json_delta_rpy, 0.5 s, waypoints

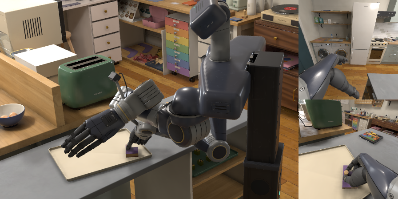R 440 -165 38, 53 3 -85, 6 -100 0, 4, tips 15 32 125, 16 58 126, 6 44 73, -10 41 65, -21 40 58. L 355 375 361, 68 1 -74, -23 -95 -22, 96, tips 15 12 123, 21 -106 124, 4 -106 125, -13 -107 122, -28 -104 102. Base. Camera -271 1467 1038, 32 -85 -41, -94 -33 -5

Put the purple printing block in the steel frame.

{"right": {"position": {"x": -1.2, "y": -2.5, "z": 22.0}, "rotation": {"roll": -0.5, "pitch": -0.2, "yaw": -0.5}, "grip": 0.00, "thumb": {"thumb_x": 1.1, "thumb_y": 12.2, "thumb_z": -3.1}, "index": {"index_x": 2.0, "index_y": -10.1, "index_z": -4.1}, "middle": {"middle_x": 0.0, "middle_y": 0.1, "middle_z": -5.6}, "ring": {"ring_x": 0.1, "ring_y": -0.1, "ring_z": -5.8}, "little": {"little_x": 0.9, "little_y": 1.0, "little_z": -3.3}}, "left": {"position": {"x": 0.1, "y": -0.6, "z": 0.2}, "rotation": {"roll": 0.1, "pitch": 0.0, "yaw": 0.0}}, "base": {"forward": 0.1, "left": 0.2, "turn_left": 0.0}}
